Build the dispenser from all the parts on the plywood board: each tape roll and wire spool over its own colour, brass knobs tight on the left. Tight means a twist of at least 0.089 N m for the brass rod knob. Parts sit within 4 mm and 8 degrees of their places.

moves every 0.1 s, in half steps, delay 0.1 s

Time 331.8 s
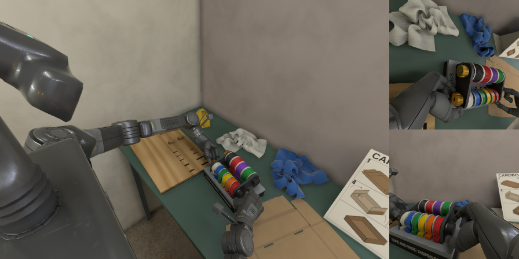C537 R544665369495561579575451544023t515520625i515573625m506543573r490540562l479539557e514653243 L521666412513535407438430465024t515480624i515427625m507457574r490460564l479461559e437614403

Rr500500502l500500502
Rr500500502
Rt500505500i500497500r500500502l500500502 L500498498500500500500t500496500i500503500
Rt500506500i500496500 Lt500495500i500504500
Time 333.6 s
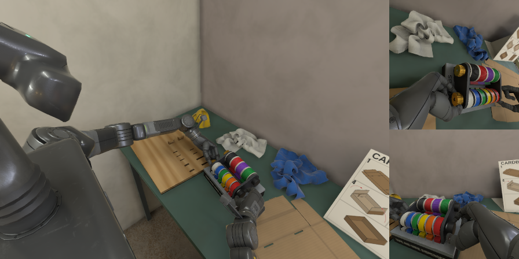C537 R545665369474569567586485549015t515526624i516568625m506544566r490540559l479540553e533645248 L520666412526546415420461454016t515475624i516434625m507456567r490460560l479460554e421621401

R514504504446498588500 L492496490550500412500i502516495m500500497r500499498l500499498
R514506504448498590500i501487496m500501498r500501499l500501499 L494498492550500412500
R512506504452498584500 L494502494546500418500e506578420
R508506502460500568500 L494502494538498430500m500499498r499499499l500499499
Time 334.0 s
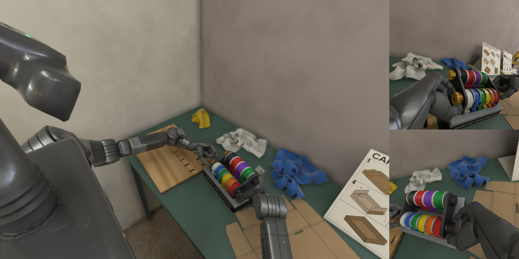C537 R546665370434561544575551543016t515525624i516566625m506544563r490542557l478541552e544635263 L520665412554549432416527453015t515475624i515433625m507456564r491459557l479459552e415636387

R506504500470500548500r499501499l500501499 L496502494526498450500
R502502498484500526500 L498500494514500474500
L498500496r500499499l500500499
hold
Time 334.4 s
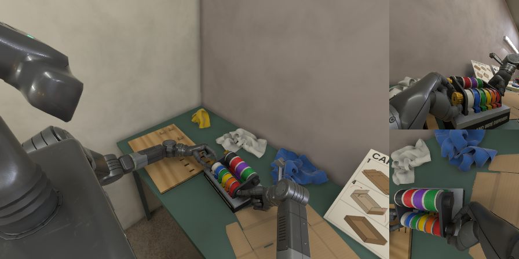C537 R546665370418546535556576532016t515525624i515567625m506545563r490542556l478542551e545631270 L520665412568541440429557459016t515475624i515433625m507455563r490458557l478458551e418641381

L500498496500500500500
Rt503518496i502489497r500501500 Lt501486496i502514496r500499500
Rt501508499i501495499 Lt500494499i501506499
R500500496502500498500t500499500i499500500r500499500 L500498498498500502500t500501500i500499500r500501500
R500498496510500484500i500501500r500499500 L502498498492500516500r500501500
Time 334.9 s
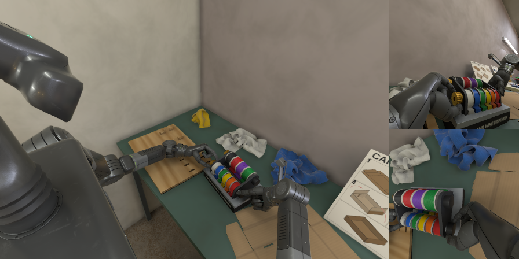C537 R546665370418546535556576532017t515524625i515567625m506545563r490543556l478542551e545631270 L520665412568541439429557459017t515475624i515432625m507455562r490457556l478458551e418641381

R498496496518500466500t500499500i500502500 L504496498482500534500t500502500i500499500
R494492494530500444500t499499500i500503500 L506494500470502554500t500502500i500499500
R490492492542500428500t499499500 L506494500458502572500t500503500i500497500e480424578
R488492490550500418500t499499499 L508494502452500584500
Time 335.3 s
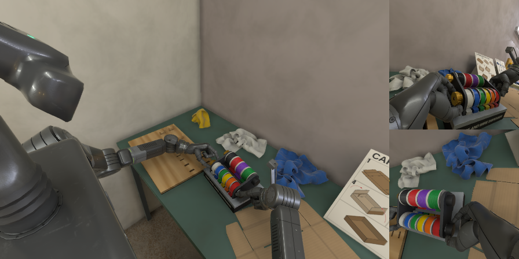C537 R546665370436563544577547543022t515521625i515570625m506545563r490542556l478542551e544636260 L520665412552548430415523452020t515478624i515430625m507455562r490458556l478458551e414633390

R486492490552500414500 L508498504450498588500
R484494490552500414500 L508500504452498588500
R484494492552500414500i500501500m500499505r500499502l500499501 L506502504452498586500m500500501r500500501l500500501
R486496492546498424500i500502500m500500506r500499506l501497503e378562462 L506500502458498576500i500499500m500501505r500501504l501502502
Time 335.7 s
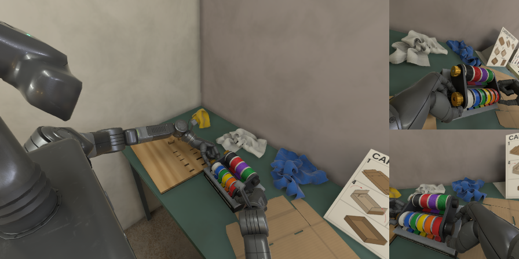C537 R545665369476570568586483549022t514520624i515571625m506544564r490542556l478542551e531646246 L521666412525545414421457455023t515479624i515428625m507455563r490458556l478458551e424618402

R488498492536500440500t501500501m500500507r500500505l501498506 L504500500466500560500m500502507r500501503l501502505
R494502494522500462500m500500506r500499503l501499504 L502498500480500538500m500501507r500501506l500501503
R496500496510500482500m500499505r500500502l500500502 Lm499500506r500501505l500501502
R500498498504500494500r500500502l500500502 L500498496498500506500l500500502
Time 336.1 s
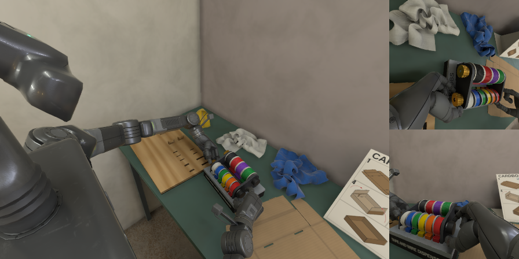C537 R544665369495562578575451544023t515520625i515573625m506543572r490541562l478540556e514653243 L521666413513535407439430464022t515479624i515427625m507457571r490460562l478460555e437614404

Ri500500501m500500502r500500502 L500498496r500500502
Rr500500502 Lm500500501r500500502l500500502
R500498496t500505499i500498500r500499503l501499502 Lt500497500i500502500m500500502r500500502l501501503
Rt500506500i500494500 Lt500495500i500504500
Ri500494500
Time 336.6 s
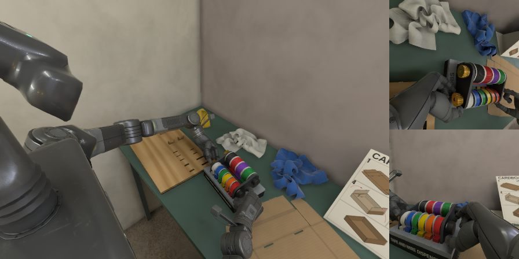C537 R544665369495561579575450544021t515522624i515572625m506543574r490540565l479539559e513653243 L521666413513535407439429465021t515478624i515428625m506457574r490460566l479461558e438613404

Rt500504500i500495500 Lt500501500i500504500l500500501
R500498498t500501499i500497499 Li500504500
Rt500508498i501491498m500500499r500500499l500501499 Li500504500
Rt501514496i502485496m500500497r500500497l500500498 Lt500499500i499500500
Rt501517496i502482495l501500497 Lt500492499i500506499m500500499r500500499l500500499
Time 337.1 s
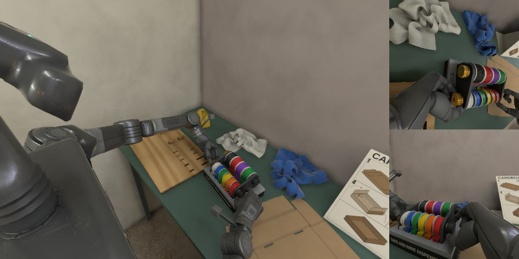C537 R544665369495561579575450543015t515526624i515569625m506543573r490540565l479539558e513653243 L521666413513535407439429465019t515479624i515433626m506457574r490460566l479461560e438614404

Rm500500497r500500497l501500497 Lt501485497i502512496m500500497r500500497l500500498
Rt501517496m500500497r500500497 Lt501482496i502516495l501500497
R500498498498500504500m500500497r500500497l500500498 L500498498504500494500m500500497r500500497
R504496500488502522500m500500497r500500497l500500498 L498496498512500478500t501483496i502516496m500500497r500500497l501499497
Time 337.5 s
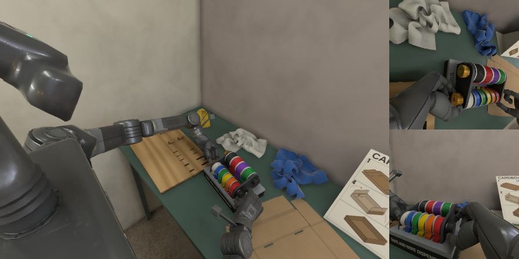C537 R544665369495562579575451544014t515527624i515568625m506543569r490540561l479539555e514653243 L521666412513536408438430464016t515476624i515434625m506457571r490460563l479461557e437614404

R508494502476502542500 L496496496524500458500m500500497r500500497
R512496504464500564500m500500497r500501497l500501498 L494494494538500436500m500500497r500500497l500500498
R514498504454500578500 L494494492546500420500i502516495m500500497r500500497l500500498e400546474
R514502504448498586500t503517495m500500497l500501498 L494494492550500412500
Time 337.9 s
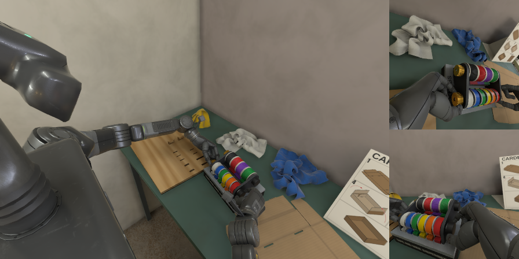C537 R545665370470570565587492549015t514525625i515567625m507543566r490540558l479540553e531646248 L520665412529547417418468453015t516475624i516434625m506457567r491460559l479461554e421620401

R514504504448498588500 L494496492550500412500m500500497r500499498l500499498
R514506504448500590500m500501498r500501499l500501499 L492498492550500412500
R512508502450500584500 L492500492548500416500
R508506502458498570500 L492502492540498430500m500499498r499499499l500499499
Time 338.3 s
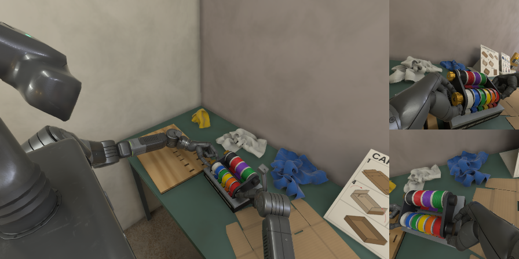C537 R546665370431558542572556541016t515524624i515566625m507544563r490541557l478541551e543635263 L520665412557548433418534454015t516476624i515434625m506457565r491459558l479460552e414635388

R504504500470498552500i502487496r499501499l500501499 L494502494528498448500
R502502498484500528500 L496500496514500472500
L498500496m500499499r500499499l500499499
hold
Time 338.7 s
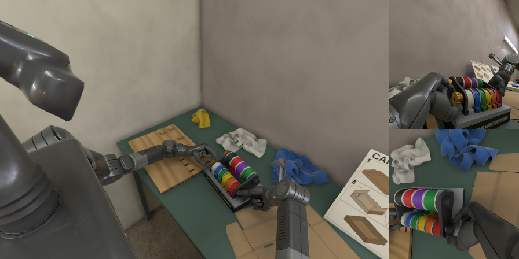C537 R546665370418545534556576532016t515525624i515566625m507544563r490542556l478542551e544632270 L520665412568541440429557459016t516475624i515433625m506456563r490458557l478459551e418641381

Rt502519495i502486496m500501500r500501500
Lt500485496i502516495r500499499
Rt501509498i501493498 Lt500493498i501508498
R500498498500500498500t500499500i500501500m500499500r500499500 L500498498500500502500t500501500i500501500r500501500
R500498496508500486500 L502498498494500514500i500499500r500501501
R498496496518500470500t500499500i500502500 L502496500482500530500t500502500i500499500e476474532
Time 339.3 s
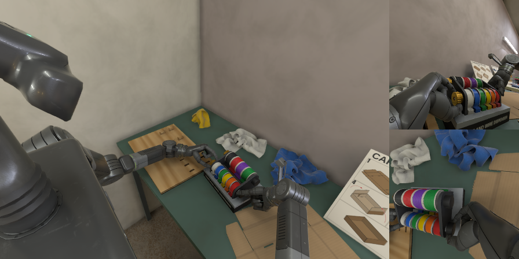C537 R546665370419547534557575533018t515523624i515568625m507545563r490542556l478542550e544632269 L520665412568541439428556458018t516476624i515431626m506455562r490458556l478458551e418640381

R494494494530500448500t500499500i500502500 L506494500470502552500t500502500i500498500
R490492494540502430500t500498500i500504500 L508494500460502570500t500504500i500497500
R488492492548500418500t499498500 L508494502454500582500t500503500
R486490492552500414500 L508498502450498586500i501497500m500501502r500500501l500501501
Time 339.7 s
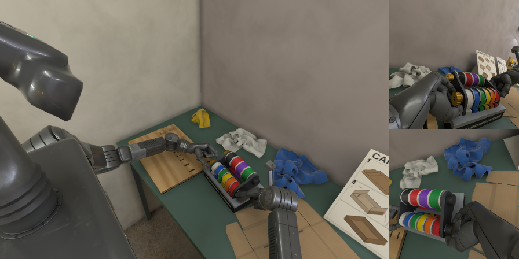C537 R546666370440565547579541545022t515520625i515571625m507544563r490542556l478542550e541639257 L520666412549549428414516452022t516479624i515429626m506455562r490458556l478458551e414629394

R486492490552500412500m500500502r500500502l500499501 L508498504450498588500
R484494490552500414500i500501500m500500506r500500504l501497503 L508502504450500588500i500499500m500501503r500501502l500501501
R486498492546500424500t500501500m500499508r500499503l500499504 L506500502458500578500l500500501
R488500494536500440500m500499507r500499506l501498504 L504500500466500562500m500500505r500500502l500500503
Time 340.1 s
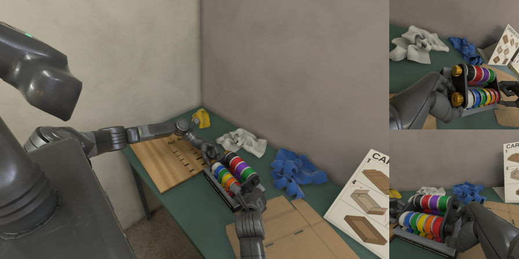C537 R545664369480569570584475548024t515519625i515572625m507544567r490541559l478540552e524649245 L521666412522543412424451457024t516480624i515427626m506456565r490459558l478459552e430616403

R492502494524500462500m500500505l501499505 L502498500480500540500m500500506r500499504l501501503
R496502496512500482500 Lt499500500m500500506r500500504l501503504
Rm500500502r500500502l500501503 L500498496498500506500m500500504r500500503l501502503
Rr500500502l500500502 Lr500500502
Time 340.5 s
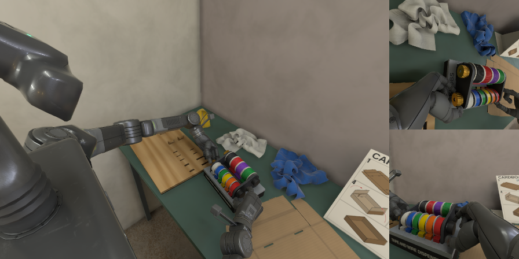C537 R544665369495561579575450543023t515520625i515573625m507544573r490541564l479539558e513653243 L521666413513535407438430465023t515480624i515427626m506456571r490459562l479461556e438613404

Lr500500502l500500501
Ll500500501
Rr500500501 Lr500501501
Ll500499501
L500500498
Li499498499
